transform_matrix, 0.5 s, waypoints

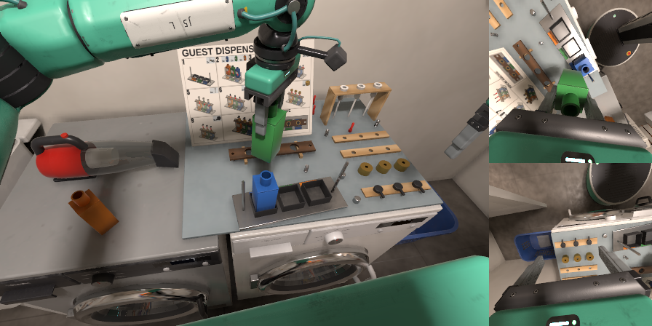R 350 -537 244, 0 0 -100, 0 100 0, 110. L 478 -137 274, 1 0 -100, -72 69 0, 50. Base. Camera 130 -18 568, 64 -13 -76, -20 -98 0
right matrix: -1.000 0.001 -0.002 0.350 0.001 1.000 0.001 -0.537 0.002 0.001 -1.000 0.244; gripper: 0.110
left matrix: -0.694 -0.720 0.007 0.478 -0.720 0.694 0.004 -0.137 -0.008 -0.002 -1.000 0.274; gripper: 0.050
base: 0.000 0.000 0.000

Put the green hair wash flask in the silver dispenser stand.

right matrix: -1.000 0.001 -0.001 0.350 0.001 1.000 0.001 -0.536 0.001 0.001 -1.000 0.244
left matrix: -0.994 -0.105 0.008 0.440 -0.105 0.994 0.003 -0.190 -0.008 0.002 -1.000 0.258; gripper: 0.038
